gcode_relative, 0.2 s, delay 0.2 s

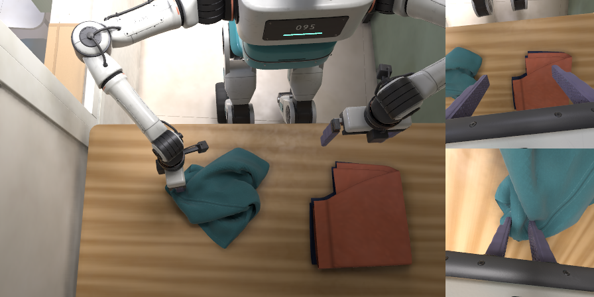R 467 -357 30, 17 0 -99, 98 12 17, 34. L 431 92 282, 0 0 -100, 0 100 0, 128. Base. Camera 673 -240 1193, -25 2 -97, 6 100 0

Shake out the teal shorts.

T1 G91 G1 X0.0 Y0.0 Z0.0 A0.0 B0.0 C0.0 S24.2
